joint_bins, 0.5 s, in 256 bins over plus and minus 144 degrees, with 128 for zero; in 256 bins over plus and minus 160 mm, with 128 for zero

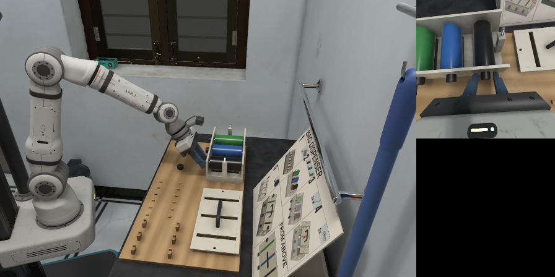R joints 5 7 118 -26 24 40, 586 -83 895, 51 -22 -83, -40 -91 0, 34. Torso joints 302. Base. Camera 337 -988 1551, 24 82 -51, 96 -28 0

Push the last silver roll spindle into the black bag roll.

127 125 130 127 128 129 78 128 128 128 128
